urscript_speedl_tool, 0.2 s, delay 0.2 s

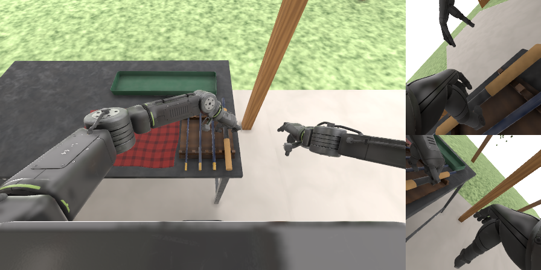R 295 552 303, 0 100 0, -1 0 100, 81, tips 13 -10 103, 18 89 104, 3 90 105, -11 90 102, -24 88 86. L 98 612 379, 0 100 0, -100 0 0, 25, tips 13 -13 91, 14 -63 90, 5 -37 62, -9 -34 55, -18 -33 49. Base. Head 0 59. Camera 663, 0 86 51, 100 0 0

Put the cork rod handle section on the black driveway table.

speedl(in_tool([0.000, 0.000, 0.000, 0.00, 0.00, 0.00]), a=5) # right
rq_move(0) # right
set_thumb([0.000, 0.000, 0.000]) # right
set_index([0.000, 0.000, 0.000]) # right
set_middle([0.000, 0.000, 0.000]) # right
set_ring([0.000, 0.000, 0.000]) # right
set_little([0.000, 0.000, 0.000]) # right
speedl(in_tool([-0.002, 0.001, 0.027, 0.00, 0.00, 0.00]), a=5) # left
rq_move(171) # left
set_thumb([0.000, 0.000, 0.000]) # left
set_index([0.000, 0.000, 0.000]) # left
set_middle([0.000, 0.000, 0.000]) # left
set_ring([0.000, 0.000, 0.000]) # left
set_little([-0.002, 0.000, 0.005]) # left
set_base([0.000, 0.000, 0.00])
set_head([0.00, 0.00])
